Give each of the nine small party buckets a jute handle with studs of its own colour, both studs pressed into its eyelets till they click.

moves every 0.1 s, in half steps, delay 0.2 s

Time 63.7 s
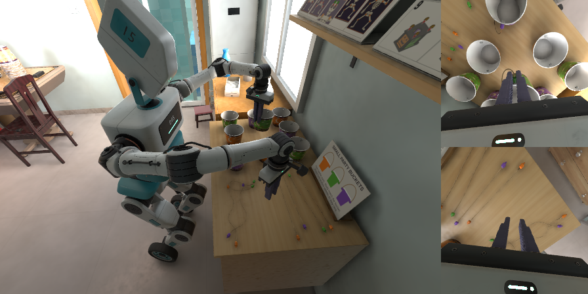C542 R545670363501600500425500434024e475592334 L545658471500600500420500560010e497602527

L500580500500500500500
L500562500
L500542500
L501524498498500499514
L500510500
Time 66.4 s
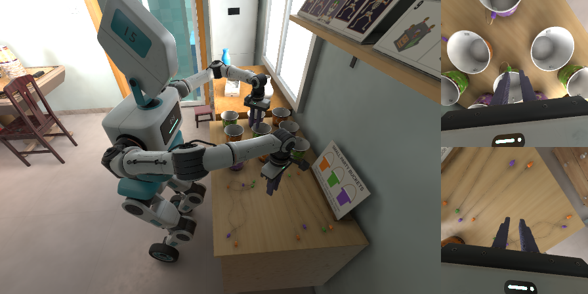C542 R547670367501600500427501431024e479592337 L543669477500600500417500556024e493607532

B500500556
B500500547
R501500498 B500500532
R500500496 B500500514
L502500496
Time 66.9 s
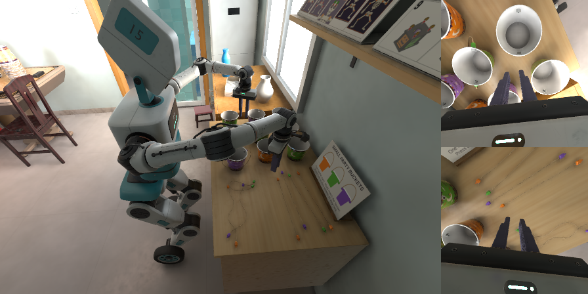C542 R557670400501600500444500417024e496592354 L529669505500600499407500537024e469607547

R500500496502500501500
hold
hold
hold
hold
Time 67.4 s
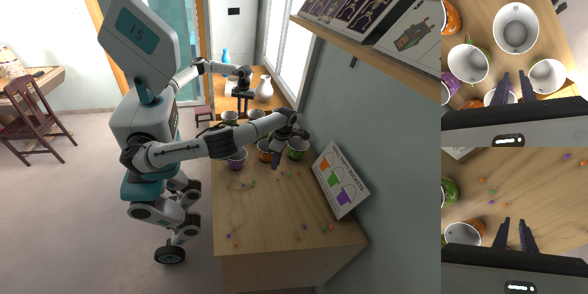C542 R557670401500600500445500416024e498593355 L528669506500600500407500536024e466607548

R504500502500508500500 L504500489500490500500
R507502504502520501503 L509500475502476501504
R511510504502538501500 L518500455504456500500
R519524506502554501506 L523500437504440500507
R524546511504570502500 L526500428504432500500
R527566513504582502500 L527502430504434500508
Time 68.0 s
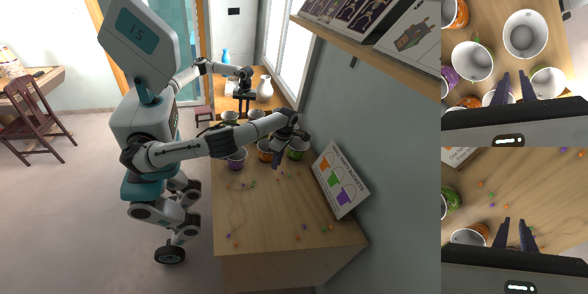C542 R558671402500600501432501426024e498593357 L530669501500600501401499517024e470606545

R527578510504576502500 L519506449505450498500
R522576510504562502500 L512510470504470497500
R514556508502542501500 L505506487501486498500
R509532505501526498503 L502502496
R504514502501512498500
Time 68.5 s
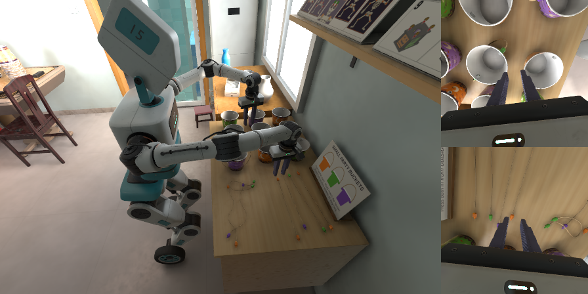C542 R565689404499600505401500485030e502605364 L536670485498600505406500467032e481604532

hold
hold
hold
hold
hold
R501506498500498500496
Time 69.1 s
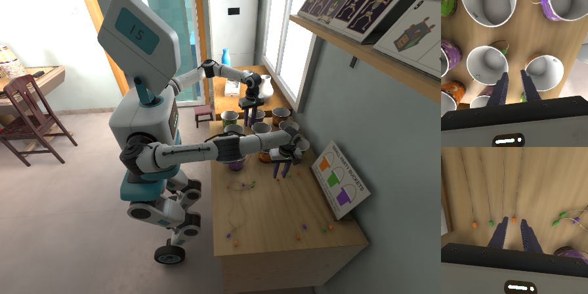C542 R566693405500600505400500497033e503608365 L536670485498600505406500465032e481604531

R502514496500498500490
R503524495500498500500
R501530494500496500489
R500530496500496500500
R502522496500498500500
R500512500
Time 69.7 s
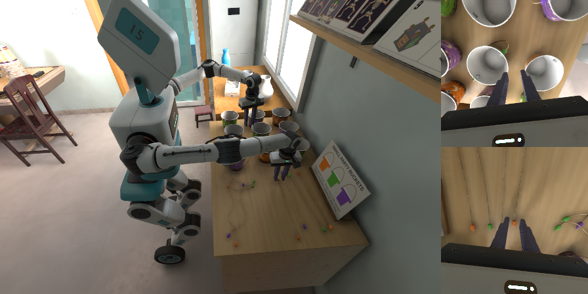C542 R566698404500600505400500494022e503611366 L536670485498600505406500465032e481604531

R499504502500500500478
hold
hold
hold
R499498502
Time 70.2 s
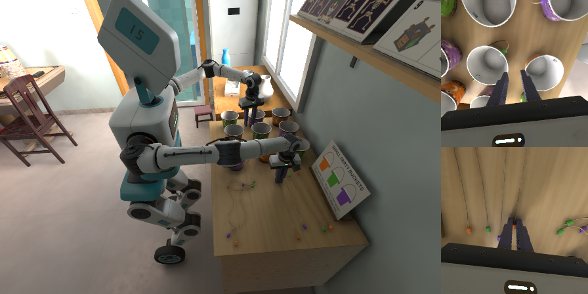C542 R566701404499600505400500494010e503613366 L536670485498600505406500465032e481604531

R492488507500496500500
R482476516500494500500
R465466531500490500500
R447464547500484500500
R431480560500478500500
R422502569501474503500
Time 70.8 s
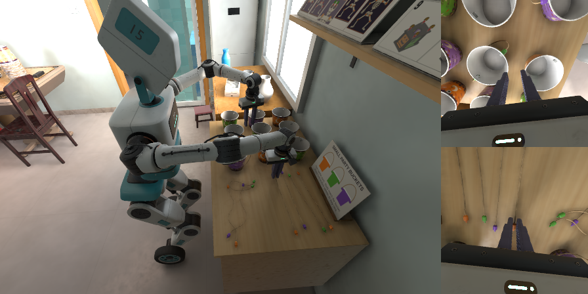C542 R560695409500600505401500487010e503607364 L536670485498600505406500465032e481604531

R428522566501476503500
R441534554500482500500
R458530536500488500500
R474520522502492501522
R490510510
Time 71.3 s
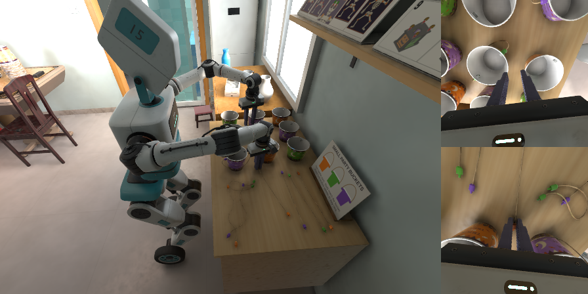C542 R542699425499600504405500467010e501601367 L536670485498600505406500465032e481604531

R496504503
hold
R500500500
hold
hold
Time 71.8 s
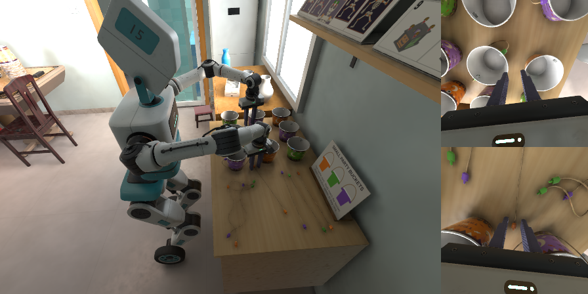C542 R540701427498600505406500465032e502602368 L536670485498600505406500465032e481604531

hold
hold
R504486493498488499500
R507472483498476499500
R511464467499456497500
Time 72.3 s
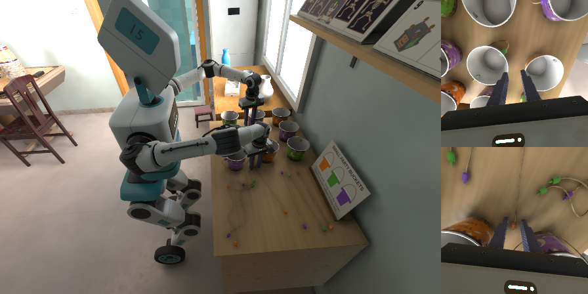C542 R540701427498600505406500465032e502602368 L536670485498600505406500465032e481604531

R519466453499436497500 L499498497
R525478441499418497500 L500486484
R526494432497406496500 L502472467
R528500428497400496500 L504466438e518474458
R527502430497400496500 L504468409
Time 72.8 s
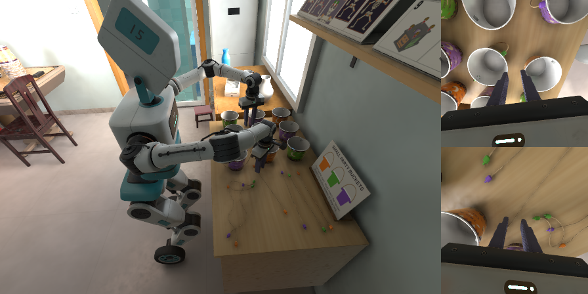C542 R545693415499600503442502418032e501601359 L536668482498600505406500465032e482604531

R527502430496400498500 L507480383
R528500428496400498500 L508496368
R528500428498400499500 L507516365500502500500
R527502430496400500500 L508534368
R528500431496400500500e491506475 L508564386
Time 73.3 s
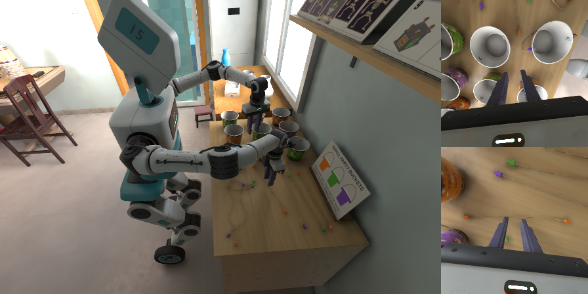C542 R552693395500600500534500406032e499605347 L538663453498600506406500465032e491599510

R528500428496400500500e493506476 L506592410
R527500430496400503500e492512477 L505602441
R526500432496402503500e494512481 L503598470
R525500438496412503500 L501574489
R521498450496426503500 L501544498
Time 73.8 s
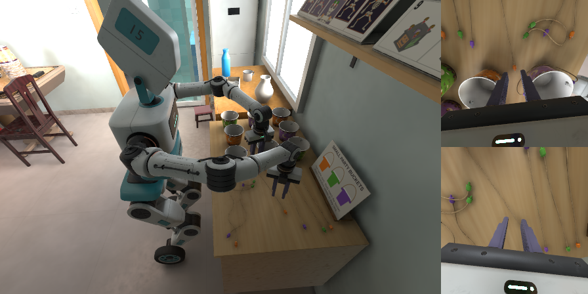C542 R560693376500600497597499474032e497608340 L539684428497600506406500466032e496610484

R515500465497448501500 L502520501
R510500478498468499500 L502506501
R503500490498484499500
R501500498
hold
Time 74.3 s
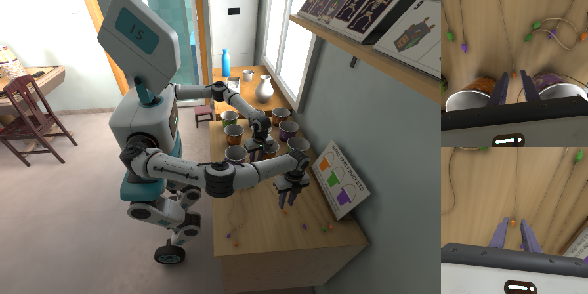C542 R564693365501600495596500527032e497611337 L540693427498600505406500466032e496616483

hold
R500506500500502500497 L500506500500500500497
R499512497500504500491 L500514500500500500491
R500524496500504500500 L500524500
R498532495500504500490 L499532502500500500490
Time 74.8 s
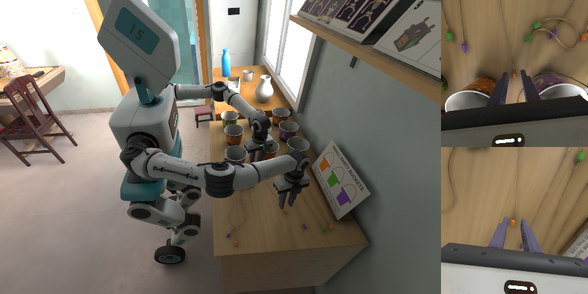C542 R564694365502600495596500527032e497611337 L540694427498600505406500466032e496616483

R497530496500504500500 L499530502
R501522498 L502522501
R501512498 L502512501
R500504500500500500478 L500504500498502499478
hold
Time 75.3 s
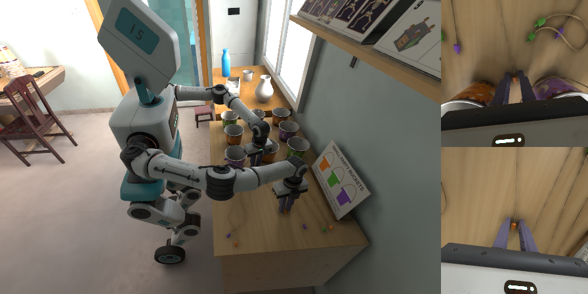C542 R564701364501600495597500524022e497614337 L540701427498600505406500466022e496620483

R500500500 L500500500500500500500
hold
R500498500 L500498500
R500486500 L500486500
R500468500 L501468498
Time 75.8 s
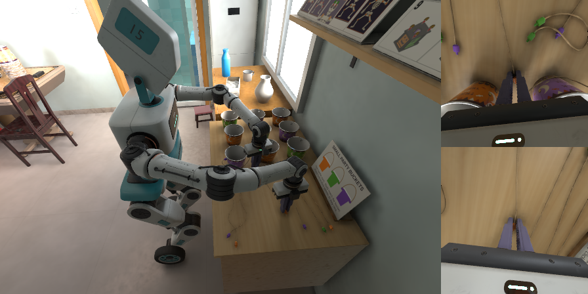C542 R564701364501600495597500524010e497615337 L540701427498600505406500466010e496620483

R498438504 L501438498
R496414507502500501500 L502412492498500499500
R491400520504500502500 L506400481496500500500
R487402532504498505500 L510402473496498500500
R482424542504488505500e496462511 L510424485496490498500
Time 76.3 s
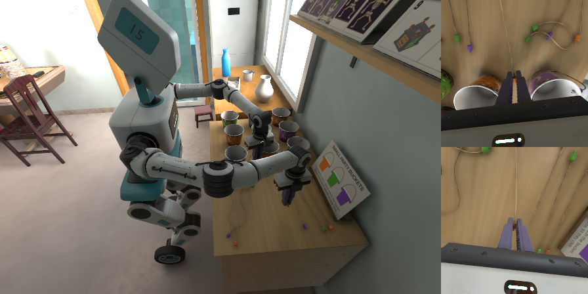C542 R564685365502600496597499524010e496609336 L540685426499600504406500466010e496613484

R475452550505476503500e496470507 L508452507496476498500
R467478561504458502500 L504478543496458498500
R458494573502438501500 L500494575498442499500
R449500586502424501500 L498500597499428502500
R443500596502418501500 L497500606499420502500
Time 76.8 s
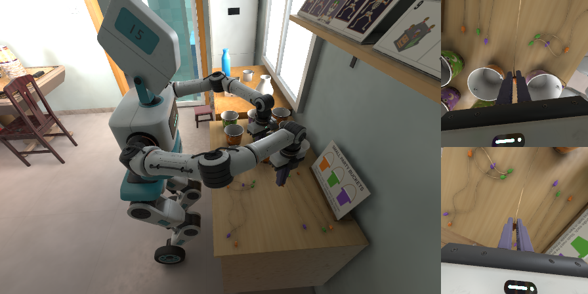C542 R556670379500600500588500548010e495600337 L542670429501600500417501444010e495604486

R441500600499414502500 L497502606500416500500e481484590
R440500602499412502500 L497502606501416503500
R439500603502414501500 L498500604501416503500
R440502606502414501500e514498553 L497500601502416501500
R441500609502414501500e516498568 L497500598502418501500
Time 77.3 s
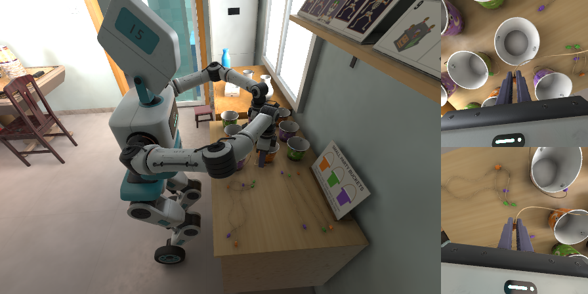C542 R540670406500600499525501597010e497599344 L542670458500600499481499402010e491601511

R442500612502414501500e513500576 L498500597500418500500
R442502614500412500500 L496500591500416500500
R448500617500414500500 L494500583502418501500
R456504610502424501500 L490506572501426503500
R466512595502436501500 L490510556500438500500
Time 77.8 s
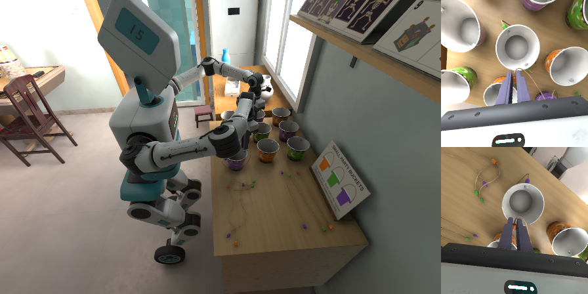C542 R525670434500600499451501587010e501599364 L541670483501600499551499414010e481600530

R477520567503456499500 L492518536500458500500
R487524541501474498500 L493524521502476501500
R495516518501488498500 L498518508502488501500
R500506504 L501506503
R501500498502500501500
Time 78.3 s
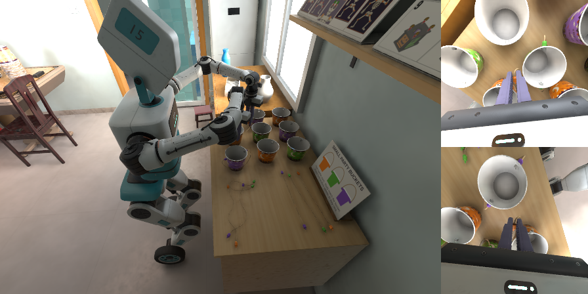C542 R516675457500600499413500549010e500603384 L538675496500600500587500450010e476602538

hold
hold
hold
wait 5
R495502504 L493502501
R487508511 L484506505
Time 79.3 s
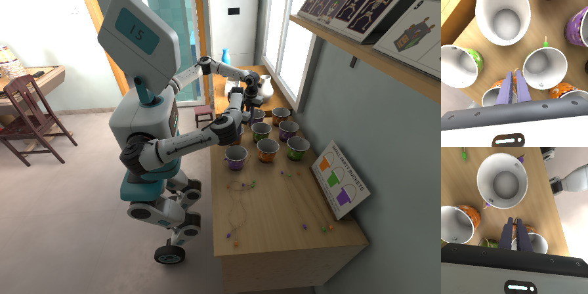C542 R516675457500600500413500549010e500604384 L538675497500600500587500451010e476602538

R474514518 L471514512e480496521
R463520523500498500500 L458520514
R459522525 L456522517
R460522524 L459522521499498502500
R471516516500500500500 L470516518
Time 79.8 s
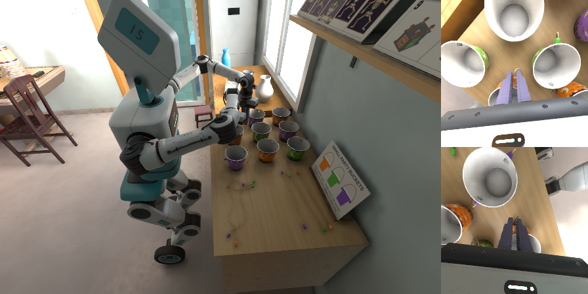C542 R510678462500600500413500548010e500605387 L531678499501600500587500451010e471602543

R483508511 L481510510
R493504508 L488504500
R502502508 L494502494
R505500507 L498500492
R504500505 L497500494
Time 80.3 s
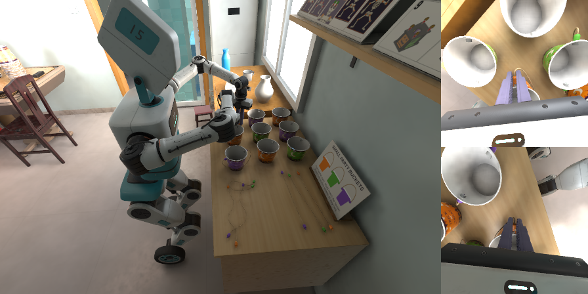C542 R504681465500600500413500548010e499606391 L524682502500600500588500452010e466604548

R501500503 L497500496
R501502503
R501504503 L499502497
R502504501 L499504497
R502504501 L499506497
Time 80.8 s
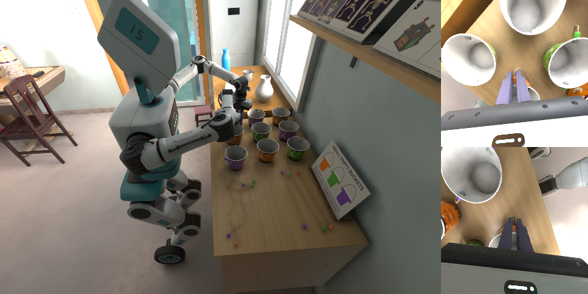C542 R505682466500600500413500548010e499607392 L524682501500600500588500452010e466604548

R502504501 L499506497
R501502503
R503500504 L497500496
R504500505 L496498495
R505498507 L495498493
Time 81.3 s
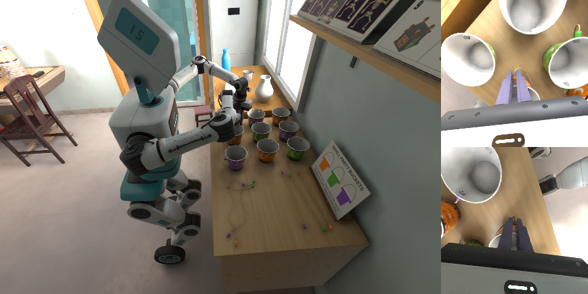C542 R505682467500600500413500548010e499607392 L524682501500600500588500452010e466604548

R506498510 L494498490
R507498513 L492498485
R509496516 L492498482
R508496515 L492498485
hold
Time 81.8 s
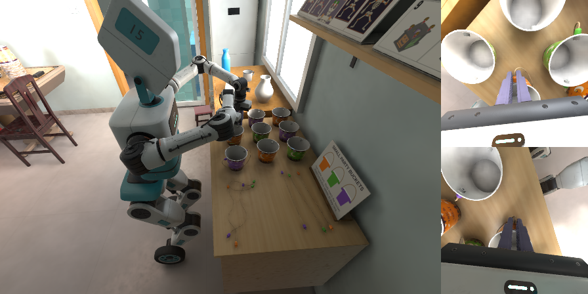C542 R506682468499600499413500548010e498607394 L523682499500600501588500452010e466604547

hold
R503498506 L494502490
R502500501 L497502496
R502500501 L498502499
hold
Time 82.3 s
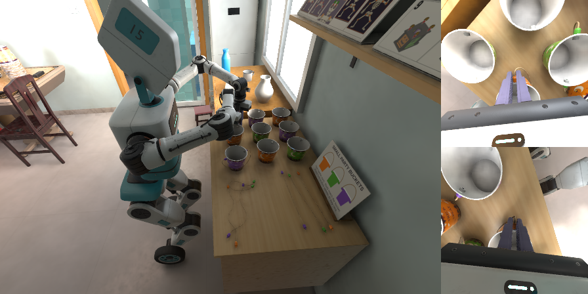C542 R506682468499600498412500548010e498608395 L523682499501600501588500452010e467604547

hold
R501498503500500500514 L501498498500500500514
hold
L498500499
L498500499
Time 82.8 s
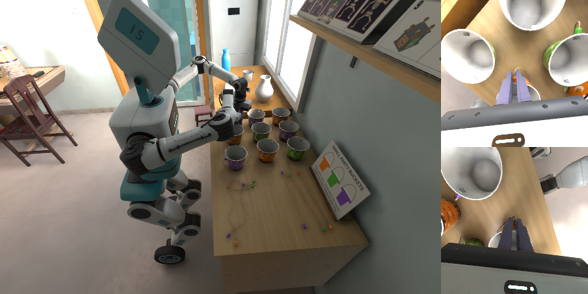C542 R506682468499600499413500548010e498607394 L523682499500600500588500452010e467604547

hold
hold
R499498497501502498500
R503486490501510498500
R508472481504522497500
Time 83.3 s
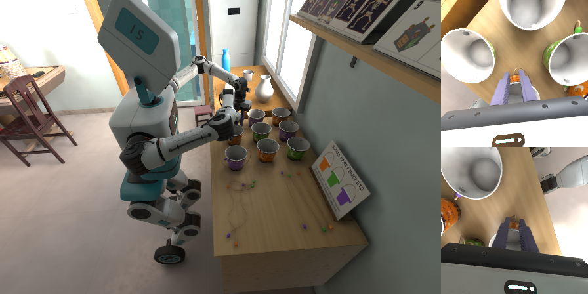C542 R506682468500600500413500549024e498607394 L523682499500600500588500452024e467604547

R517454473509542496500e506462455
R530446466512562495503
R542460457516580495500
R554480452521590495504 L500498500
R563494448523594499500 L502488501
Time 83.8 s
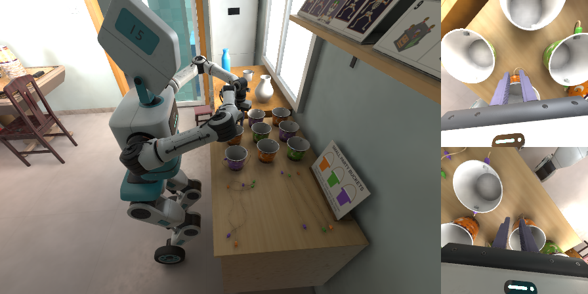C542 R511672461505600506438498579024e499600384 L523682499500600500588500452024e466604547

R567498448527596501505 L502474501500502500500
R571500450529594505500 L498456487500512500500
R575500450530592507500e495502429 L490446467500522500503
R583502447534592509500 L483460439502538501500
R589500450537592511503 L474478413501554503500
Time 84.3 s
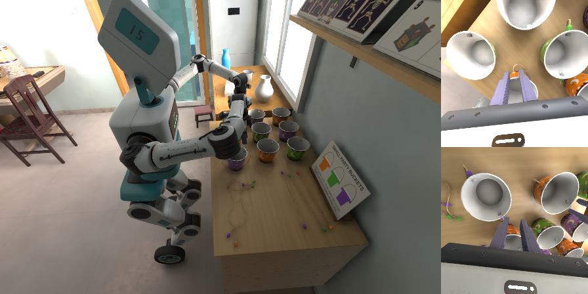C542 R527670449516597520515478596029e500598362 L523676498500600500586500448024e466602547

R596500450537590516500 L469492394501566503500e543484450
R602498451539588517500 L466498383500574504504e550484438
R606502451542586518500 L464500378498576504500
R611508451546584520503 L463500375498576504500
R617530452548584524500 L462500377498576504500
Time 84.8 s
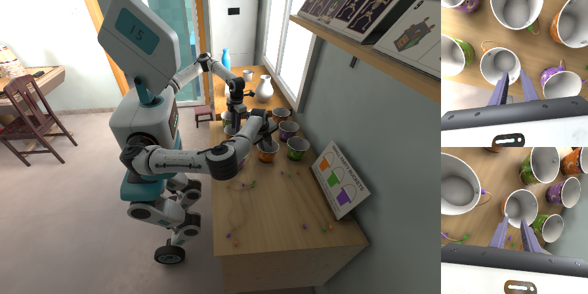C542 R556670433529589535587461529032e499603346 L515670470498600501540502408029e476597535

R619552453547580526500 L465500381498574504500
R612572458544570524500 L471500395496566503500
R597580468538556518500 L475500416495554504503
R569566478527540513500 L483500443496536503500
R542542489517524507500 L490500465497520501500
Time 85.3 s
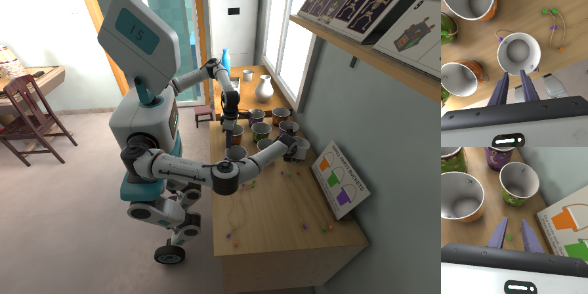C542 R587683420538580546585489449035e500619345 L505670438496600502472501404029e489597511

R520516497508510502500 L495500484497510501500
hold
R501500503 L500500500
hold
hold
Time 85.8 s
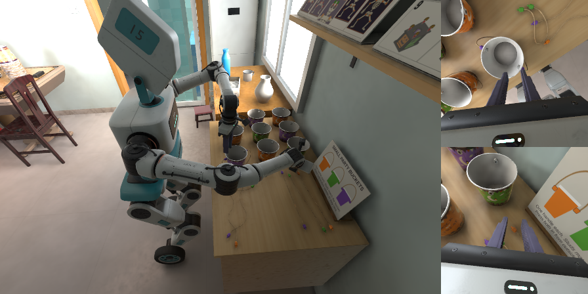C542 R595691418541577549576500435035e501628351 L504670431495600502458500409032e492598504

hold
R498506499
R499514497500500500496
R500526496
R500532496500500500495
R502528496
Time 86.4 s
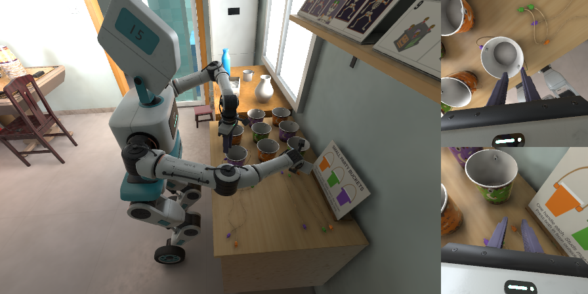C542 R595693417542577549576500435035e501629351 L503670431495600502458499409032e492598504

R502522496
R501512498
R500504500500500500470
hold
hold
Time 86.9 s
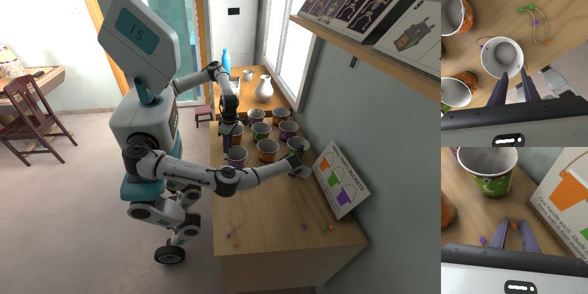C542 R596699417542577549576500436019e501633352 L504670431495600502458499409032e492598504

hold
R496498500
R485486499499496502500
R468472496497490501500
R437464495495482502500e488462439
R406466492494472503500e479460425
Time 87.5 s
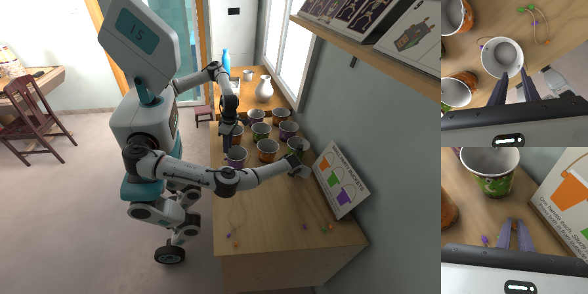C542 R594698416541577549577500436015e500632351 L504670431495600502458499409032e492598504

R379480491494464506500
R366494491494458506500
R360500490494456506500
R357500491497456505500
R359500492500454504500
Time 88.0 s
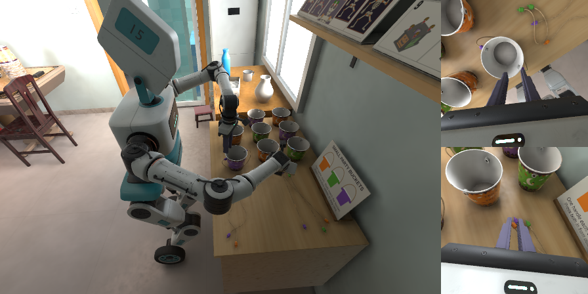C542 R567691414525581554591498459015e494624330 L504670431495600501458499409032e492598504

R360500490503454504500
R358504489505456503500e456502451
R360508490507456504500
R375520491507460504500
R395534493508468502500
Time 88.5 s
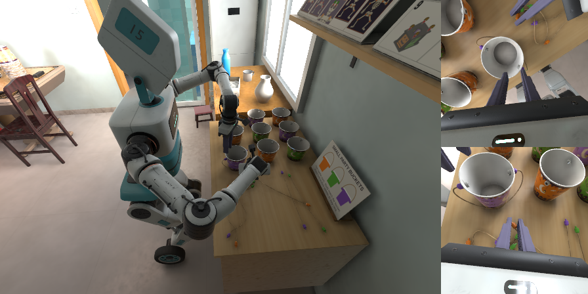C542 R532692411503581558600499496015e481624314 L504670431495600501458499409032e492598504

R425532496508476502500
R456522497504486502517
R480512498502494501500
R494504499
hold
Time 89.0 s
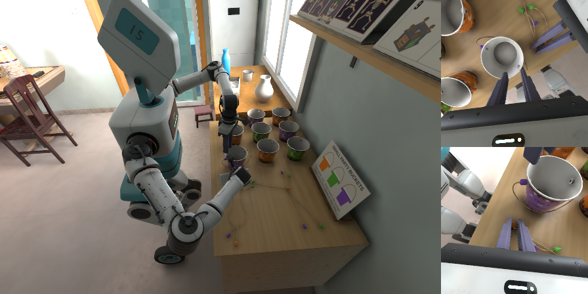C542 R504698409484577562597500525015e473629307 L503670431495600501458499409032e492598504

R500500500
hold
hold
hold
hold
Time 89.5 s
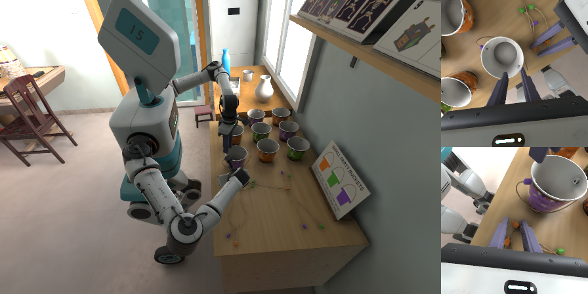C542 R502699409483577562596500526032e473629307 L504670431495600502458499409032e492598504

hold
hold
hold
R513488498497494496500
R531474494492488489500 L498500499
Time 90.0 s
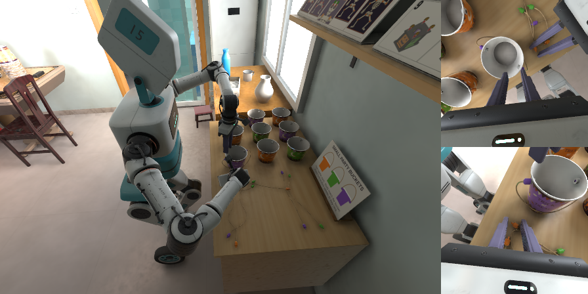C542 R502699409483577562596500526032e473629307 L504670431495600502458499409032e492598504

R558472486488480480500 L488500493500498500500
R581478480484470471500 L473502483
R605488475476460464500e556472551 L457508465500496500500e503488470
R621496470470452463500e564472567 L450516450500494500500
R629500468469448465500e564472578 L470540438500492500500
